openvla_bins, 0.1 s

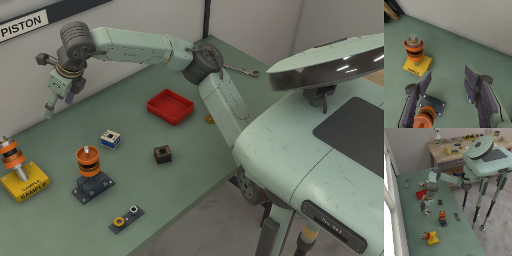R -364 -63 1157, -42 55 72, 37 -62 69, 64. Base. Camera 978, 4 -73 -69

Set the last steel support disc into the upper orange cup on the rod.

128 128 128 128 128 128 137 131 127 128
